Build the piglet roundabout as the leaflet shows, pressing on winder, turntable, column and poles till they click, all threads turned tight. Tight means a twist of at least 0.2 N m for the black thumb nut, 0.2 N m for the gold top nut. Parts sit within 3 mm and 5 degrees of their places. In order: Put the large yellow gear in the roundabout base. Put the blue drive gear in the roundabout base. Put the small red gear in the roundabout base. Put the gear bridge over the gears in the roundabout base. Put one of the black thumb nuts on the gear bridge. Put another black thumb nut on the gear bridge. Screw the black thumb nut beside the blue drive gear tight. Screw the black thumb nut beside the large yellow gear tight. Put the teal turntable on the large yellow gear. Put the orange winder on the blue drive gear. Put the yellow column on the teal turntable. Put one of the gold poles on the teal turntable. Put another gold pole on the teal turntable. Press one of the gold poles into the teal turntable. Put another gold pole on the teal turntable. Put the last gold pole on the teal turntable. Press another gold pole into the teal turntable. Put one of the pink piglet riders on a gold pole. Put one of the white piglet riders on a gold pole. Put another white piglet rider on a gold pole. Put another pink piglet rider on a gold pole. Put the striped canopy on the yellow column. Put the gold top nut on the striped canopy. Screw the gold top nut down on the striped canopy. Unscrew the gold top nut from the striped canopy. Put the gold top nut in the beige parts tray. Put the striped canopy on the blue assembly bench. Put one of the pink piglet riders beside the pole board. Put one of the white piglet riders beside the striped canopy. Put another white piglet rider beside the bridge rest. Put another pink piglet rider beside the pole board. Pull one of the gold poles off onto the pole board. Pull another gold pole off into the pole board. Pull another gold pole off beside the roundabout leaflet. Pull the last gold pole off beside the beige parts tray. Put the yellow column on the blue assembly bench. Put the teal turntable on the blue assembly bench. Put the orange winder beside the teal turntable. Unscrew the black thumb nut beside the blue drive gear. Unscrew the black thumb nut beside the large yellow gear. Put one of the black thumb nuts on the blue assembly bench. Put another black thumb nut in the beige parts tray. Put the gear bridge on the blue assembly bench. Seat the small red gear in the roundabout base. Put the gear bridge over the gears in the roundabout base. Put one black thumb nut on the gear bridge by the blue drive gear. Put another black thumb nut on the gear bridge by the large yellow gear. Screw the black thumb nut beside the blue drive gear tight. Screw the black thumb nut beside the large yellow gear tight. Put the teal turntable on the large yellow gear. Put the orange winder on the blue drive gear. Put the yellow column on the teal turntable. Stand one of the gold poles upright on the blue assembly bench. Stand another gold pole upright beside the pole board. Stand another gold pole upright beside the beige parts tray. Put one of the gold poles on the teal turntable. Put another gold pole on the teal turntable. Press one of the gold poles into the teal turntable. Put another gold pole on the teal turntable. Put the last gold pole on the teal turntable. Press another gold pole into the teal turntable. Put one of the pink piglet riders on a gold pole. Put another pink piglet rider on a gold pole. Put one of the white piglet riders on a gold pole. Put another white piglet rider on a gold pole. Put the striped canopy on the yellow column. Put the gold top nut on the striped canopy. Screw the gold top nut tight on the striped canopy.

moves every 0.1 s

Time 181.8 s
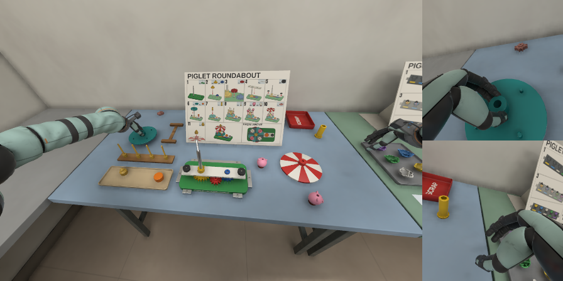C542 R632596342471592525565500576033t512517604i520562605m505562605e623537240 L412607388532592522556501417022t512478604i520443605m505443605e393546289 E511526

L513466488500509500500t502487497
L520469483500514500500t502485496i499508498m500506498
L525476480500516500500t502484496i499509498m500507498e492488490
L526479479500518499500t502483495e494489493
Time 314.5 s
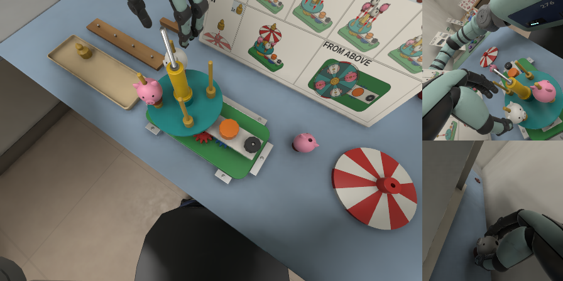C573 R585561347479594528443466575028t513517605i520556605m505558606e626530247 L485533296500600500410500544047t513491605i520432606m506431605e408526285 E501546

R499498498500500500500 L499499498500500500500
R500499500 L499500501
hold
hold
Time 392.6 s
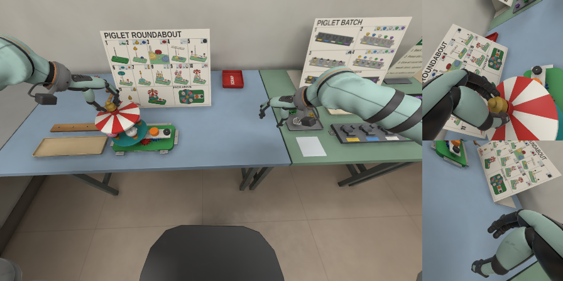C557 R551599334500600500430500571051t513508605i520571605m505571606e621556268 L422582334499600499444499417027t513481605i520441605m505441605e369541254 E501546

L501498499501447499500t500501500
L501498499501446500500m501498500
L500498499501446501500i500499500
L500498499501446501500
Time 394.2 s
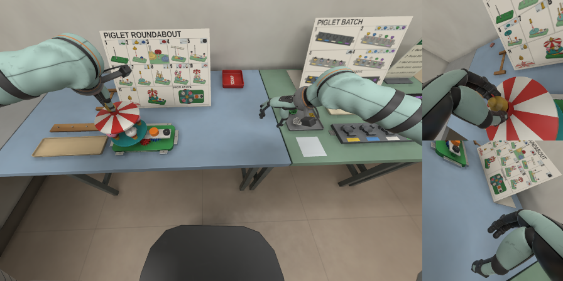C557 R551599334500600500430500571051t513508605i520571605m505571606e621556268 L422581334500600499568499427022t513477605i520443606m506442605e378539271 E501546

L499499498500552500500t501492497i499505498m500504498
L500498498500555499500t501488496i499508498m499506497
L500498498501555499500t500489497
L500498499501555499500e492502479
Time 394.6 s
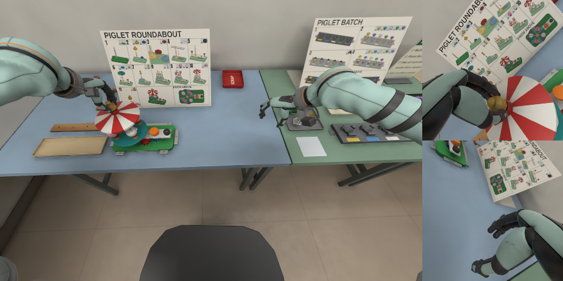C557 R551599334500600500430500571051t513508605i520571605m505571606e622556268 L423582333499600499494498400020t513475604i520443605m505442605e370540256 E501546

L501497499501555500500
L501497499501555499500
L500498499500554499500
L501498499500554499500
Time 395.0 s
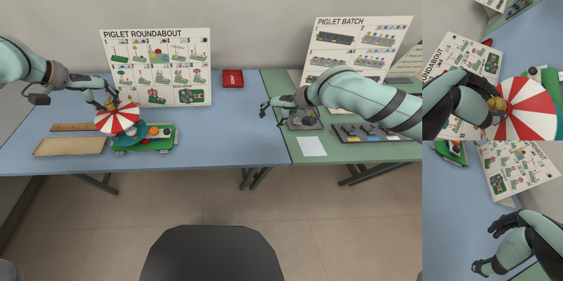C557 R551598334500600500430500571051t513508605i520571605m505571606e622556268 L422581333499600500422499437020t513476604i520444605m505443604e370546256 E501546

L501498499500555500500
L502498499500551500500
L502497499500532500500
hold
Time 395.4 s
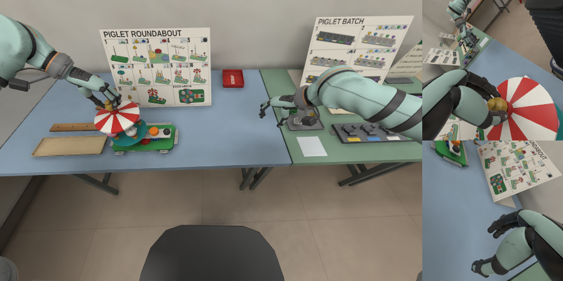C557 R551598333500600500430501571051t513508605i520571605m505571606e622555267 L422581333501600500400501500020t513477604i520445605m505444604e376552268 E501546

Lt499488496i500504499m501503499
L502498498500500501500
Lt499491497i500503499
L502498498500497501500t501497500i500501500m500501500
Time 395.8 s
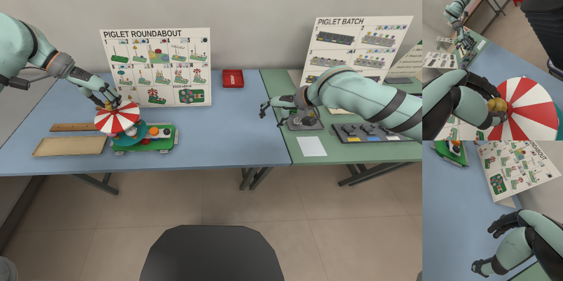C557 R551598334500600500430501571051t513508605i520571605m505571606e622556268 L422581333501600500400501502020t512477604i520445605m505444604e377553269 E501546

L502498498500491501500t501500500i500499500m499500500
L501498498500473501500t501501500i500498500m499498500
L500498499500456501500t501501500i500497500
L500498498500448501500t501501500i500496500m500497500
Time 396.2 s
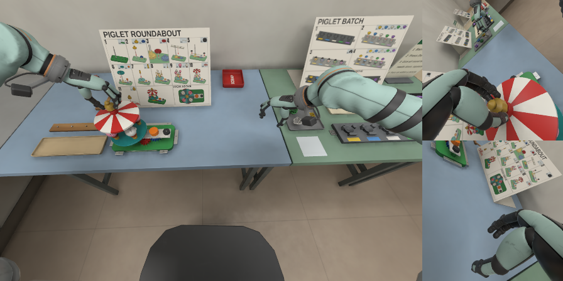C557 R551598333500600500430500571051t513508605i520571605m505571606e622556268 L422581333499600500407499464024t512480604i520443605m505442604e372550261 E501546

L500498498501447500500t501502500
L500499499501447500500
L501499499501447500500
L501498499501447500500t500501500
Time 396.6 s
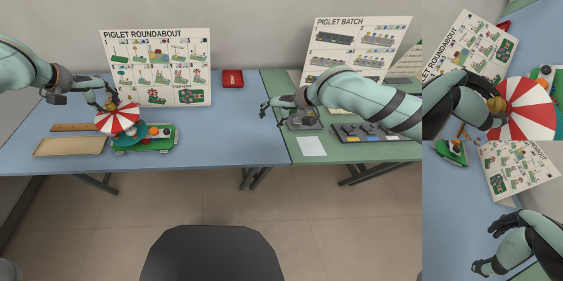C557 R551598334500600500430500571051t513508605i520571605m505571606e621556268 L422581333499600498461498408028t513481604i520441605m505440604e369540254 E501546

L500498500501446500500
L500498500502446501500
L500497500502446501500
L500497499501446501500m500502500
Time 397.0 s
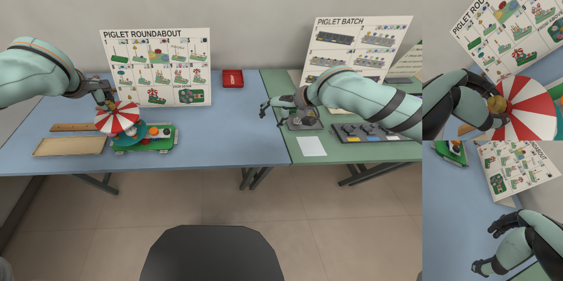C557 R551598334500600500430501571051t513508605i520571605m505571606e621556268 L423581333501600499541498409029t513482604i520440605m505440604e373541264 E501546

L500497499501450502500
L500496500501470502500i499501500m500501500
L500496500501490502500
hold
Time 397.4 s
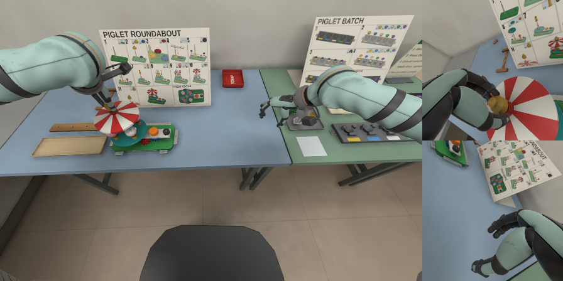C557 R550598333500600500430500571051t513508605i520571605m505571606e621556268 L422581333500600499578499437028t513482604i519440605m505441604e379538274 E501546

hold
Lt500497500i501502500m501501501
L500499500t500495500i501504500m501503501
Lm500504500
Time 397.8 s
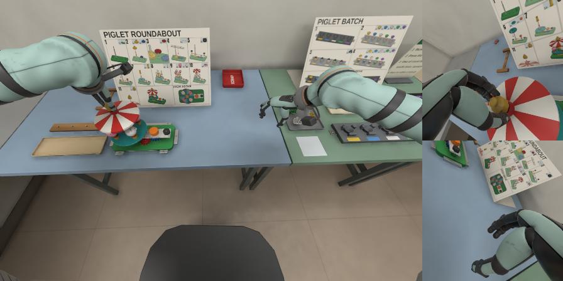C557 R551598334500600500430500571051t513508605i520571605m505571606e621556268 L422581334500600500578500437025t513480604i520442605m505442605e380538274 E501546

L500499499500503500500t499496500i500504500m500504500
L500499499500522500500t500497499i499501500m500501499
L500499498500543499500t500492498i499503499m500503499
L500499498500552499500t501487496i499505498m500505497
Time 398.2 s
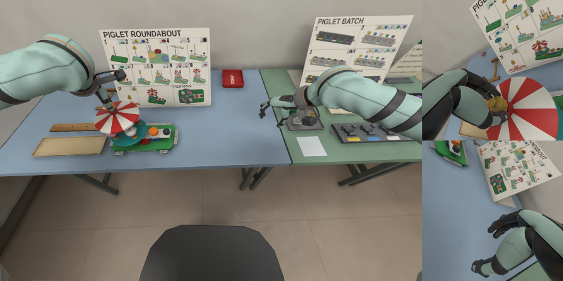C557 R551598334500600500430500571051t513508605i520571605m505571606e621556268 L422581333500600499553499415021t513477604i520443605m505443605e375541267 E501546

L500499498501555500500t501489497i499506498m500506498
L500498499501555500500t501489497i499508498m500507498
L501498499500555499500
L501498499500554499500t500489497
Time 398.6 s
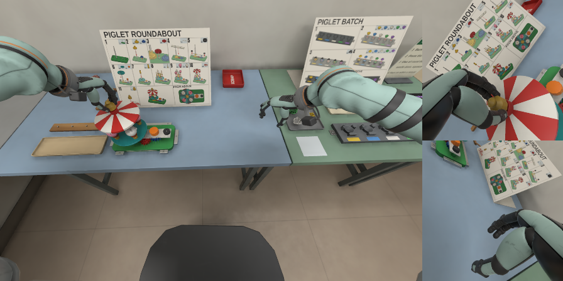C557 R551598334500600500430500571051t513508605i520571605m505571606e622556268 L422581334499600499473499404020t513476604i520443605m505444605e369540254 E501546

L501498499501554499500e501520506
L501498499500554499500
L501498499500554499500
L501498498500555500500
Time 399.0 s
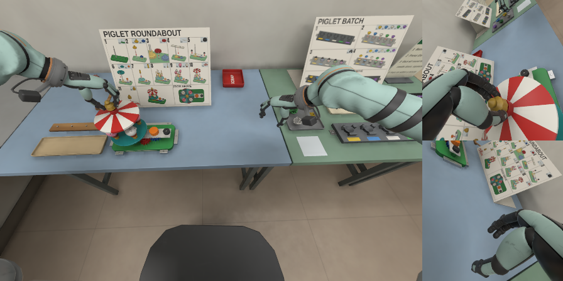C557 R551598334500600500430500571051t513508605i520571605m505571606e622555268 L422581334500600500411500454020t513476604i520444605m505444605e371549259 E501546

L502498498500551500500
L502498498500532500500
hold
L501498497500502501500i500505499
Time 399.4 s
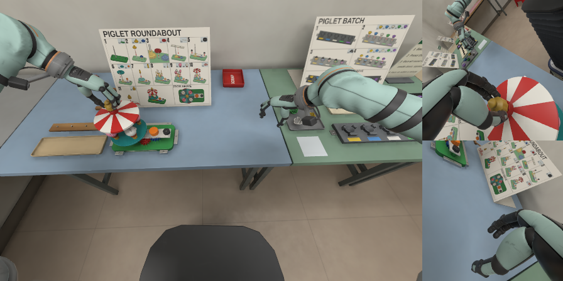C557 R551598333500600500430501571051t513508605i520571605m505571606e622555267 L422581333501600500400501501020t513477604i520444605m505445605e376553269 E501546

hold
L501498498500499501500t501490498i500504499m500504499
L501498498500497501500t501497500i499501500m500501500
L501498498500491501500t500501500i499499500m500499500
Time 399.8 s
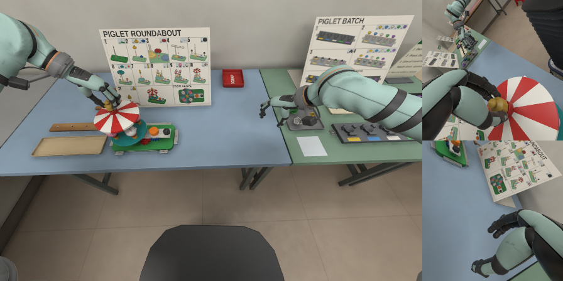C557 R551598333500600500430501571051t513508605i520571605m505571606e622555267 L422581333501600500400501500021t512478604i520444605m505445605e376553269 E501546

L501498498500473501500t500501500i500498500m500499500
L500498498500456501500t501501500i500498500m500498500
L500499498500448500500t501501500i500497500m500497500
L500499498500447500500t501502500m500497500
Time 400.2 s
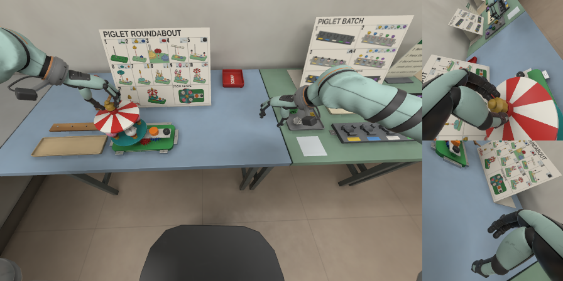C557 R551598333500600500430500571051t513508605i520571605m505571606e622555268 L422581334500600499416499446025t512480605i520442605m505442605e370548258 E501546

L500498499501447500500i500499500
L501498499501447500500
L501498499501446500500
L500498500501446500500
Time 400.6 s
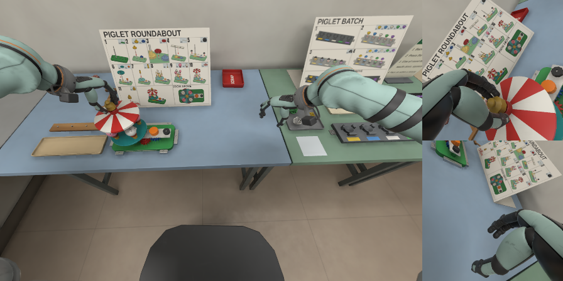C557 R551598334500600500430500571051t513508605i520571605m505571606e621556268 L422581333500600498481498402028t513482605i520441605m505440605e369539254 E501546

L500498500501447501500
L500498499501446501500i500499500
L500497499501446501500
L500497500501450502500
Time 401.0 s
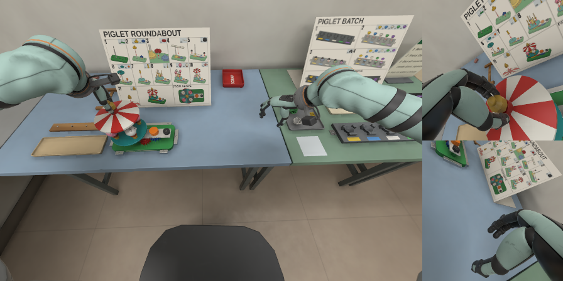C557 R551598334500600500430501571051t513508605i520571605m505571606e621555268 L422581333502600498559498419029t513482605i520440605m505440605e376540268 E501546

L500496500502469503500
hold
Lm500499500
hold
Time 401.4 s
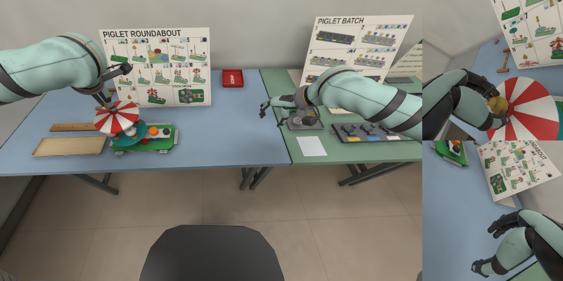C557 R550598333500600500430500571051t513508605i520571605m505571606e621555268 L422581333500600500578500438029t513482605i520440605m505440605e380538274 E501546

Lt500497500i500502500m500503500
Lt500495500i500504500m500505500
L501499500500500499500t500495500m500505500
Lt500496500i500504500m500504500
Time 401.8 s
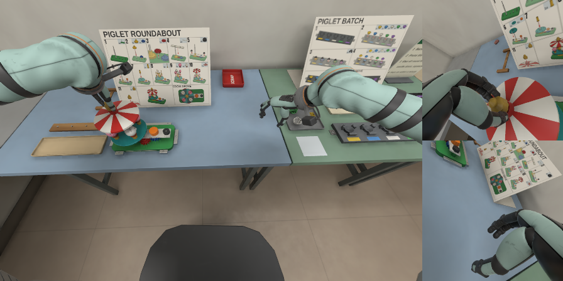C557 R551598334500600500430500571051t513508605i520571605m505571606e621555268 L422581334500600500578500438023t513478605i520442605m505443606e380538274 E501546

L500498499500503500500t500497499i500501500m500502499
L500499498500522500500t501493498i500503499m500504498
L500499498499543500500t501487496i499505498m500506497
L500499498500553500500
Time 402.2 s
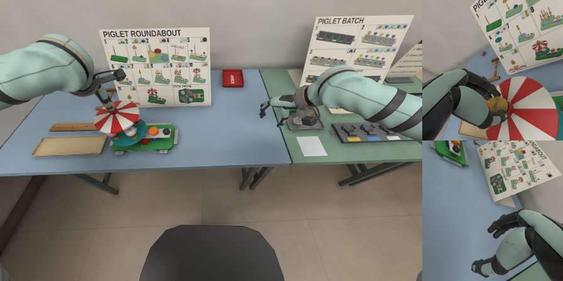C557 R551598333500600500430500571051t513508605i520571605m505571606e621555268 L422581333500600499554499416020t513476604i520443605m505444605e375541267 E501546

L500499499501555499500t500488497i499507499m500507498
L500498499500555499500
L501498499500555500500
L501498499501554499500i499507498
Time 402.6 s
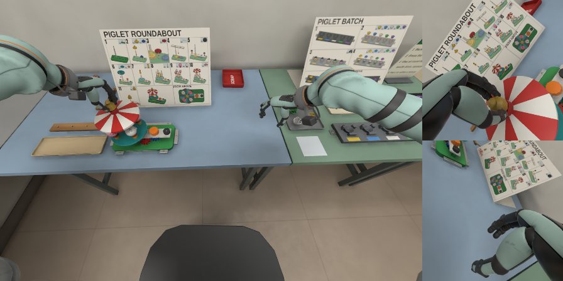C557 R551598334500600500430500571051t513508605i520571605m505571606e622556268 L422581334499600499473498404019t513476604i520443605m505444605e369540254 E501546

L501498499500554499500e501519506
L501498499500554500500
L501498499500554500500
L501498498500554499500
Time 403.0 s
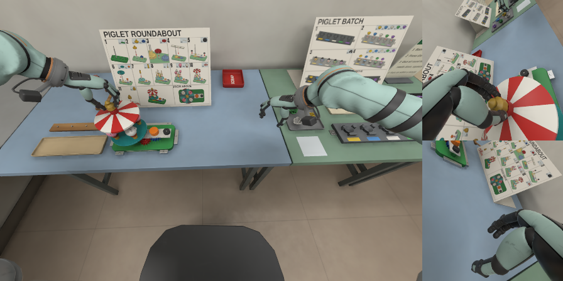C557 R551598334500600500430500571051t513508605i520571605m505571606e622556268 L422581334500600499411499454019t513476604i520444605m505444605e371549260 E501546

L501498498500551500500
L502498498501532501500
L502498498500512501500
hold
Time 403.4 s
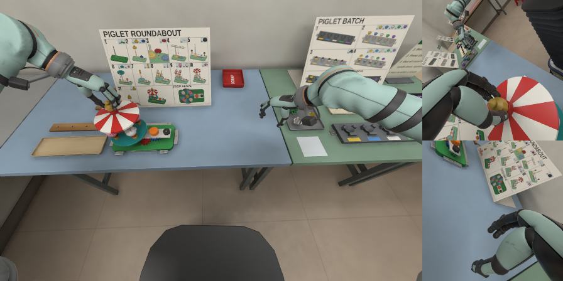C557 R551598333500600500430501571051t513508605i520571605m505571606e622555267 L422581333501600500400501502019t513477604i520445605m505445605e377553269 E501546

L501498498500500501500
L501498498500499501500t501490497i500503499m500504498
L501498498500497501500t500497500i500501500m500501500
L501498498500491501500t500501500i500499500m500499500
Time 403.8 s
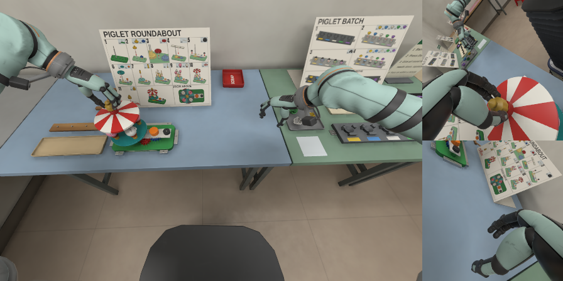C557 R551598333500600500430501571051t513508605i520571605m505571606e622555267 L422581334500600500400500500020t513478605i520444605m505445605e377553269 E501546

L501498498500473501500t500501500i500498500
L500499498500456501500t501501500i500498500m500498500
L500499498500449500500t501501500i500497500m500497500
L500498498500447500500t501502500i500497500m500496500
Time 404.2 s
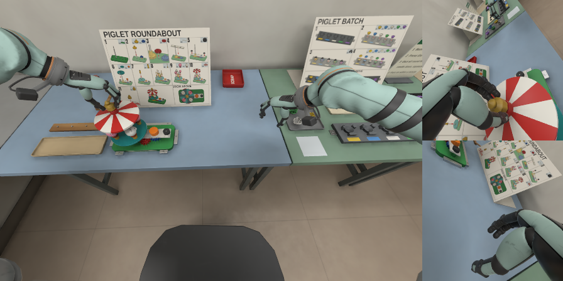C557 R551598334500600500430500571051t513508605i520571605m505571606e622555268 L422581334500600499416499446025t513480605i520442605m505442605e371548258 E501546

L500498499501446500500i500499500
L501499499501447500500t500502500
L501498499501447500500i500499500
L500498499501446500500
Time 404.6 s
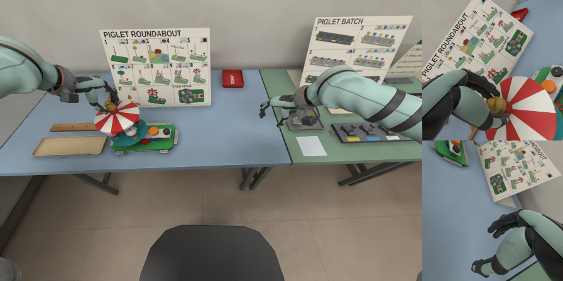C557 R551598334500600500430500571051t513508605i520571605m505571606e621556268 L422581334500600498481498402029t513482605i520441605m505439605e369540255 E501546

L500498500501446501500
L500498500501446501500
L500497500501447501500
L500496500501451502500
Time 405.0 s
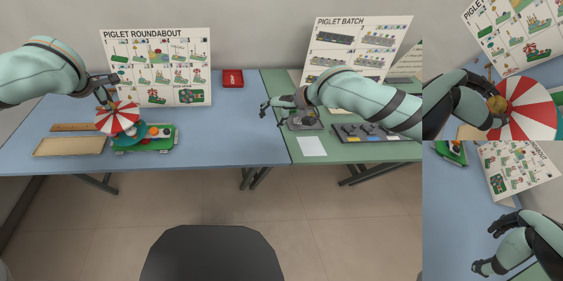C557 R551598334500600500430501571051t513508605i520571605m505571606e621556268 L422582333502600499558498419030t513482605i520440605m505439605e376541268 E501546

L501496500501469503500
L500497499501489502500
hold
L499498499
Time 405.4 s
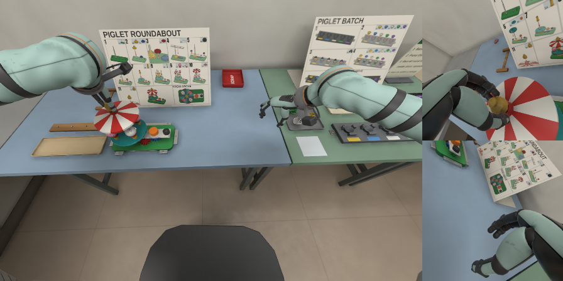C557 R550598333500600500430500571051t513508605i520571605m505571606e621555268 L422581333501600500578499438030t513482605i520440605m505439605e380538274 E501546

Lt500496500i500502501m500503500
L500498499500500501500t500494500i500504501m500505500
Lt500494500i500504500m500505500
Lt500498499i500502499m500501499
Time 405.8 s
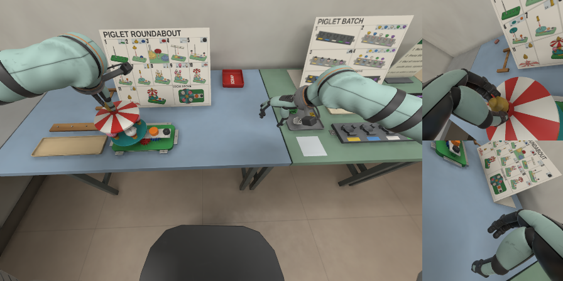C557 R551598334500600500430500571051t513508605i520571605m505571606e621556268 L422581334500600500578500438023t513478605i520442606m505443605e380538274 E501546

L500499499500504500500t500493498i499504499m500503499
L500499499500523500500t501488497i499506499m500505498
L500499498500543500500t501486496i499507498m500506498
L500499498500552500500
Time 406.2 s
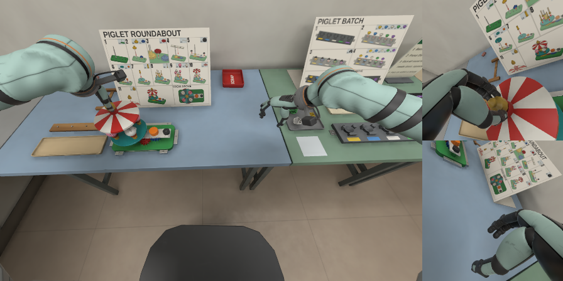C557 R551598334500600500430500571051t513508605i520571605m505571606e621555268 L422581333500600499553500415020t513476604i520443605m505444605e375541267 E501546

L500499499500555500500i499507498m500507498
L500498499500555499500
L501498499500555499500
L501498499501555499500e496509490
